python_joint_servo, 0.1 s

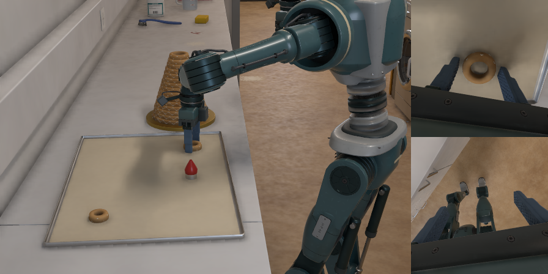R joints 98 50 -82 133 -77 97 -96, 314 -161 222, 0 0 -100, 0 -100 0, 110. L joints 72 65 -94 114 -106 75 71, 385 289 18, 0 0 -100, 33 -94 0, 66. Torso joints 483. Base. Camera -583 1612 689, 53 -76 -37, -82 -57 -1
right.servo_j([1.706, 0.874, -1.431, 2.315, -1.340, 1.689, -1.681])
right.gripper.move(0.110)
left.servo_j([1.250, 1.139, -1.637, 1.995, -1.853, 1.304, 1.241])
left.gripper.move(0.066)
torso.move(0.483)
base.move(0.000, 0.000, 0.000)

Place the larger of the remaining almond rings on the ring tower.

left.gripper.move(0.048)
